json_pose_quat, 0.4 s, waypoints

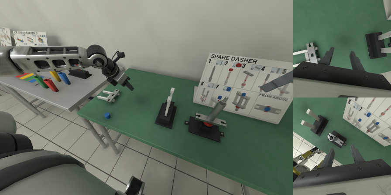R 470 -206 294, 23 25 -94, 74 -68 0, 51. L 462 294 147, 47 -17 -87, -33 -94 0, 51. Base. Head 24 43. Camera 116 33 456, 67 29 -68, 40 -92 0
{"right": {"position": [0.470, -0.206, 0.294], "rotation": [0.071, -0.901, -0.397, -0.160], "gripper": 0.051}, "left": {"position": [0.462, 0.294, 0.147], "rotation": [0.044, 0.952, -0.163, 0.255], "gripper": 0.051}, "base": [0.000, 0.000, 0.000], "head": [0.413, 0.749]}

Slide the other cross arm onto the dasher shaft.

{"right": {"position": [0.470, -0.206, 0.295], "rotation": [0.071, -0.901, -0.397, -0.159]}, "left": {"position": [0.460, 0.429, 0.081], "rotation": [-0.016, 0.964, 0.056, 0.258]}, "head": [0.410, 0.749]}
